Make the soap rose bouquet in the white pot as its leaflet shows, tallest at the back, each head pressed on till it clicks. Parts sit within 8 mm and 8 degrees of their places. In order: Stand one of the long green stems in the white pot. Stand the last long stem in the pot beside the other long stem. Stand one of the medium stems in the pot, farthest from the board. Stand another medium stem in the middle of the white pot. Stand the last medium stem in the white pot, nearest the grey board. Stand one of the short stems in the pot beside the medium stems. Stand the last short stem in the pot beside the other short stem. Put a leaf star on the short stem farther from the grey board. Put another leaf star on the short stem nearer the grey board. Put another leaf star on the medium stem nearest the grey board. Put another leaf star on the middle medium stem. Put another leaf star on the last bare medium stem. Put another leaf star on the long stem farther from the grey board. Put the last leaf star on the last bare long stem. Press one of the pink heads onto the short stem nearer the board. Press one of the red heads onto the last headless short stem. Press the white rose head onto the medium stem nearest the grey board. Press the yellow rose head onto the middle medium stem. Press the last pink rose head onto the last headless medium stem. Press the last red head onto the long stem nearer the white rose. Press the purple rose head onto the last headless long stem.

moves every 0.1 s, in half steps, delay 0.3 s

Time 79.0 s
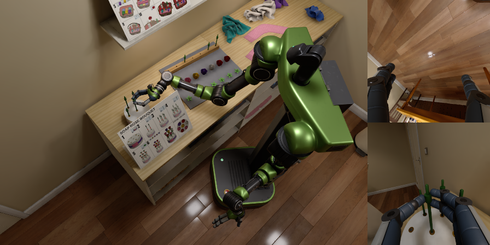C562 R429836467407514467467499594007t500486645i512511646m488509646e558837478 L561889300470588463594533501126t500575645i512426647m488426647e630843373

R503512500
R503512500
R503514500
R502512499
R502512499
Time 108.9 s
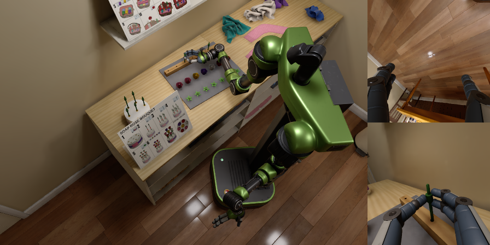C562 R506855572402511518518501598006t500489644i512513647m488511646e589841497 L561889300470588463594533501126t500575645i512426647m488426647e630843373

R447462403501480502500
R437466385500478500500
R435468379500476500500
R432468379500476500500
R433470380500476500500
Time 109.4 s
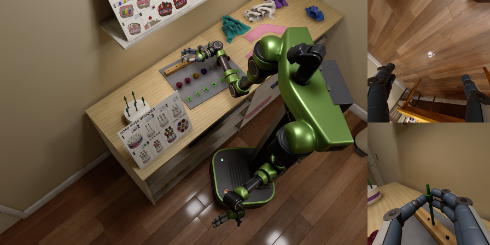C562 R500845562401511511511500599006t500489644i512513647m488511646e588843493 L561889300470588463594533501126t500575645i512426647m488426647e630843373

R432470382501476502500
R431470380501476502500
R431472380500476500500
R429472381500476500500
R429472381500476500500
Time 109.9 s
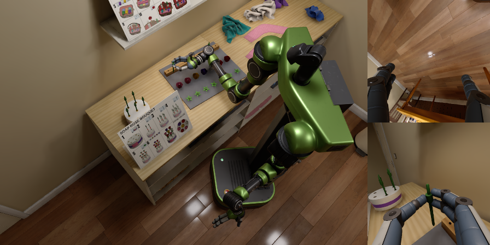C562 R484838534401511493492500600006t500489644i512513647m488511646e585844484 L561889300470588463594533501126t500575645i512426647m488426647e630843373

R429472381498476501500
R429474381498476501500
R430474383500476500500
R430474383501476502500t500519491i500479490
R429474381500476500500
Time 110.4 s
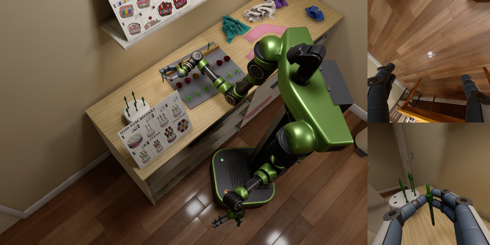C562 R469833510403511477477500597006t500489644i512513647m488511646e581844482 L561889300470588463594533501126t500575645i512426647m488426647e630843373

R429478381500476500500
R428482380500476500500
R427492382500476500500
R426504383500476500500
R429524391500478500500
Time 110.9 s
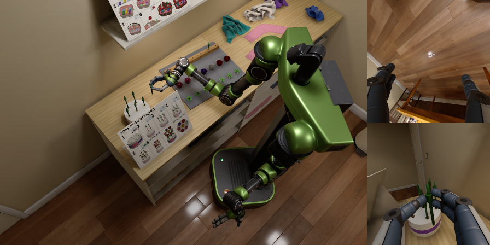C562 R453828485409511461461500592006t500489644i512513647m488511646e571842482 L561889300470588463594533501126t500575645i512426647m488426647e630843373

R433538400500478500500
R448544424500480500500
R463542445500482500500
R478532469500486500500
R490520483500490500500
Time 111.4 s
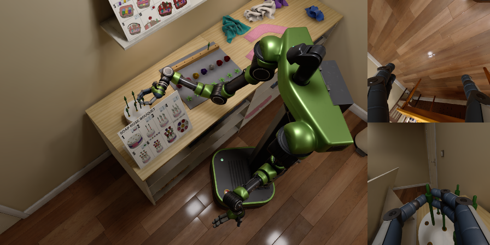C562 R436832458418511444444500583006t500489644i512513647m488511646e553835479 L561889300470588463594533501126t500575645i512426647m488426647e630843373

R498508494502494499500
hold
hold
hold
R500498500
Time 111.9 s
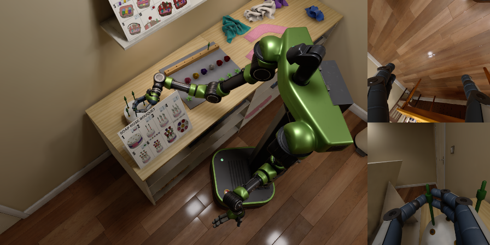C562 R432838452423511437437500578006t500489644i512513647m488511646e548831479 L561889300470588463594533501126t500575645i512426647m488426647e630843373

hold
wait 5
R504500499
Rt500518492i500478489m500482491
hold
R503498500
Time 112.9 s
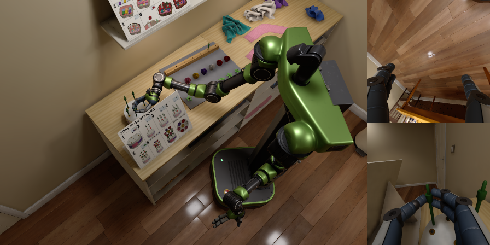C562 R432838453423512437437500578006t500489644i512513647m488511646e548831479 L561889300470588463594533501126t500575645i512426647m488426647e630843373

hold
hold
hold
hold
hold
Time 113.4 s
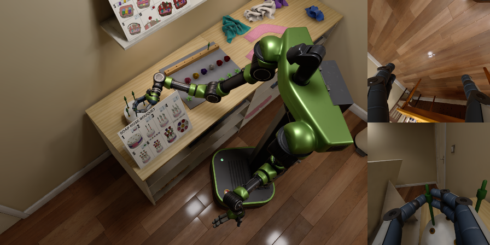C562 R432838453423512437437500578006t500488645i512512646m488510646e548831479 L561889300470588463594533501126t500575645i512426647m488426647e630843373

R502500499
R503504500498500497500
R503508500496500495500
R503512500494500495500
R502512499
R502512499498500497500
R503512498
R504512499499500498500
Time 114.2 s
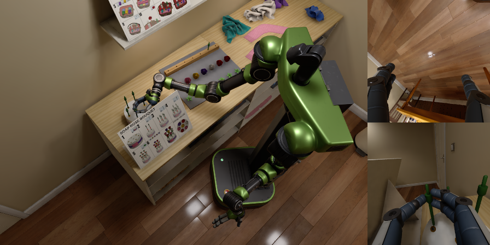C562 R432840453423512437437504578006t500488645i512512646m488510646e548831479 L561889300470588463594533501126t500575645i512426647m488426647e630843373

R504508499
R503504500
R502502499
R502502499
R502502499
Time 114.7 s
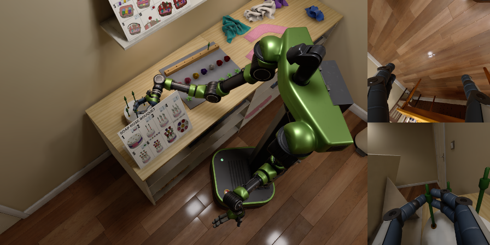C562 R433842453423512437437505577006t500488645i512512646m488510646e548831479 L561889300470588463594533501126t500575645i512426647m488426647e630843373

R502504499
hold
R503502500
R503504500
R503508500
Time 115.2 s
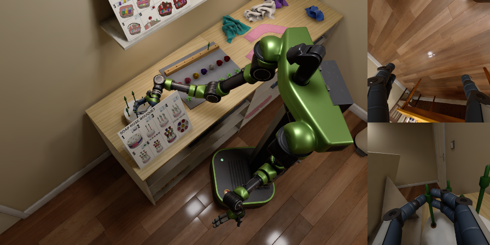C562 R432843453423512437437505577006t500488645i512512646m488510646e548831479 L561889300470588463594533501126t500575645i512426647m488426647e630843373

R502512499
R502512499
R502512499
R503512500
R503512500
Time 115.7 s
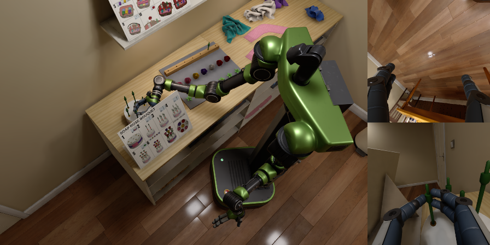C562 R432845453423512437437505577006t500488645i512512646m488510646e547831479 L561889300470588463594533501126t500575645i512426647m488426647e630843373

R503512500
R502512499
R500512500
R500512500
R502512499
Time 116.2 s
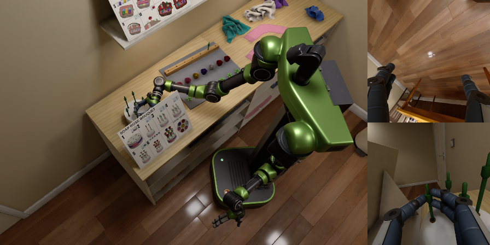C562 R433848453423512437437505577006t500488645i512512646m488510646e547831480 L561889300470588463594533501126t500575645i512426647m488426647e630843373

R503514500
R503512500
R503512500
R502512499
R502510499
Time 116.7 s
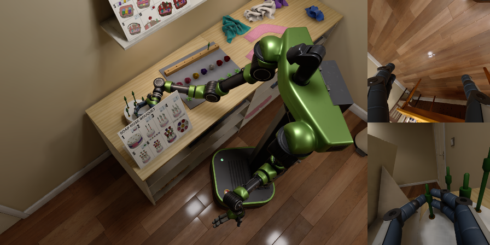C562 R432851453423512437437505577006t500488645i512512646m488510645e546830480 L561889300470588463594533501126t500575645i512426647m488426647e630843373

hold
hold
hold
hold
Rt500510496i500489495m500492496
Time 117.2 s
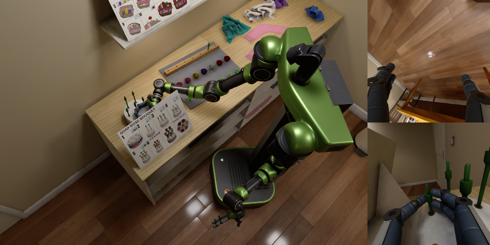C562 R432854453423512437437506577006t500488645i512512646m488510645e546830480 L561889300470588463594533501126t500575645i512426647m488426647e630843373

Rt500499500i500499500m500499500
Rt500499500i500501500m500501500
Rt500498500i500503500m500503500
Rt500497500i500504500m500504500
Rt500494500i500507500m500507500
Rt500494500m500507501
Ri500504500
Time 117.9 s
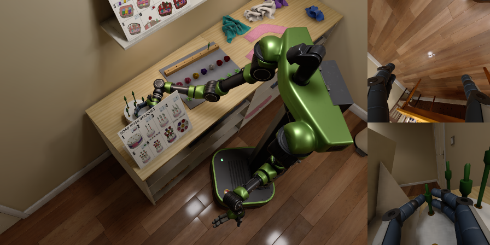C562 R432854453423512437437505577011t500485646i512514646m488512646e546830480 L561889300470588463594533501126t500575645i512426647m488426647e630843373

hold
hold
hold
hold
hold
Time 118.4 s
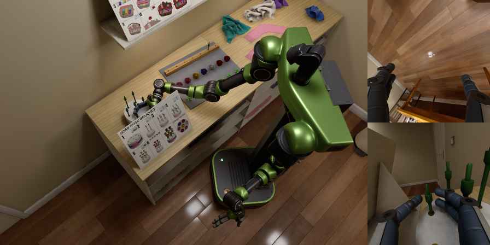C562 R432854453423512437437505577024t500479646i512520646m488520647e546830480 L561889300470588463594533501126t500575645i512426647m488426647e630843373

hold
R510496507
R526494518
R544494537500504500500
R560496553500510500500
R572500572500516500500
R580506587501524502500
R588508602501528502500m500501500
R593510605501532502500
